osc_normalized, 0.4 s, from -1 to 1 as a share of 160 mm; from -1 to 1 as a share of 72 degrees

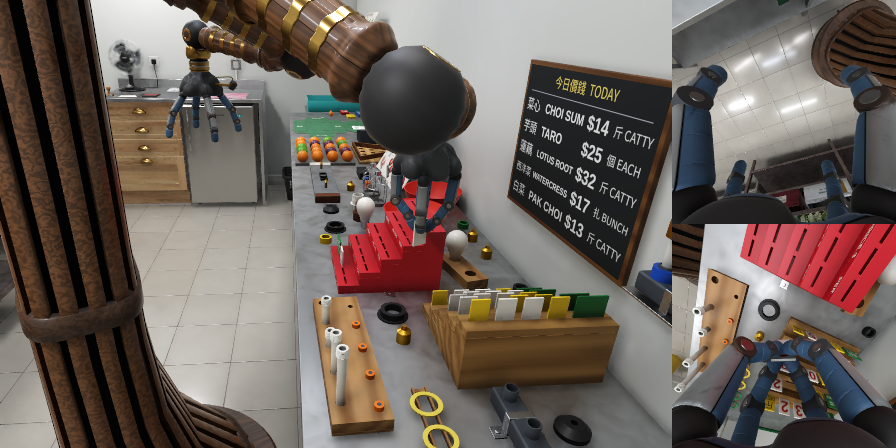R 521 -318 222, 1 0 -100, 72 -70 1, 5, tips 0 -13 178, 12 -2 178, -1 11 178, -12 0 178. L 299 503 278, 0 0 -100, 0 -100 0, 195, tips 0 110 179, 110 0 179, 0 -110 179, -110 0 179. Base. Camera -86 -1006 602, 46 79 -39, 87 -50 2

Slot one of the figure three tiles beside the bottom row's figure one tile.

[-0.194, 0.668, 0.001, 0.001, -0.005, 0.471, 1.00, 0.000, 0.000, 0.000, 0.000, 0.000, 0.000, 0.000, 0.000, 0.000, 0.000, 0.000, 0.000, 0.000, 0.002, -0.001, 0.000, 0.000, 0.000, -1.00, 0.000, 0.000, 0.000, 0.000, 0.000, 0.000, 0.000, 0.000, 0.000, 0.000, 0.000, 0.000, 0.000, 0.000, 0.000]
